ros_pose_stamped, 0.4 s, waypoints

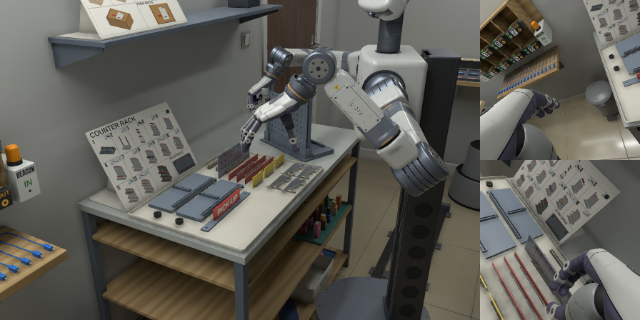R 482 -166 239, -16 14 -98, 98 14 -14, 14, tips 15 32 124, 24 61 126, 7 62 125, -10 40 66, -21 39 59. L 363 532 383, 0 0 -100, -100 0 0, 96, tips 15 12 123, 21 -106 124, 4 -106 125, -13 -107 122, -28 -104 102. Base. Camera 252 1544 791, 17 -90 -40, -98 -17 -2
right_pose: {position: {x: 0.4819, y: -0.1660, z: 0.2390}, orientation: {x: -0.656, y: -0.748, z: -0.002, w: 0.106}}
right_gripper: {position: 0.0144}
right_thumb: {thumb_x: 0.0149, thumb_y: 0.0322, thumb_z: 0.1243}
right_index: {index_x: 0.0240, index_y: 0.0613, index_z: 0.1256}
right_middle: {middle_x: 0.0068, middle_y: 0.0619, middle_z: 0.1253}
right_ring: {ring_x: -0.0099, ring_y: 0.0404, ring_z: 0.0657}
right_little: {little_x: -0.0214, little_y: 0.0387, little_z: 0.0592}
left_pose: {position: {x: 0.3626, y: 0.5324, z: 0.3825}, orientation: {x: -0.707, y: 0.707, z: 0.000, w: 0.000}}
left_gripper: {position: 0.0960}
left_thumb: {thumb_x: 0.0151, thumb_y: 0.0120, thumb_z: 0.1231}
left_index: {index_x: 0.0211, index_y: -0.1057, index_z: 0.1242}
left_middle: {middle_x: 0.0040, middle_y: -0.1062, middle_z: 0.1253}
left_ring: {ring_x: -0.0125, ring_y: -0.1069, ring_z: 0.1215}
left_little: {little_x: -0.0281, little_y: -0.1044, little_z: 0.1022}
base: {forward: 0.0000, left: 0.0000, turn_left: 0.000}

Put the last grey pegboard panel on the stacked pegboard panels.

right_pose: {position: {x: 0.5746, y: -0.1425, z: 0.1361}, orientation: {x: -0.810, y: -0.587, z: 0.008, w: 0.020}}
right_gripper: {position: 0.0146}
right_thumb: {thumb_x: 0.0151, thumb_y: 0.0318, thumb_z: 0.1243}
right_index: {index_x: 0.0240, index_y: 0.0612, index_z: 0.1256}
right_middle: {middle_x: 0.0070, middle_y: 0.0625, middle_z: 0.1252}
right_ring: {ring_x: -0.0100, ring_y: 0.0404, ring_z: 0.0659}
right_little: {little_x: -0.0212, little_y: 0.0387, little_z: 0.0592}
left_pose: {position: {x: 0.3629, y: 0.5325, z: 0.3828}, orientation: {x: -0.707, y: 0.707, z: 0.000, w: 0.000}}
base: {forward: 0.0001, left: 0.0002, turn_left: 0.000}
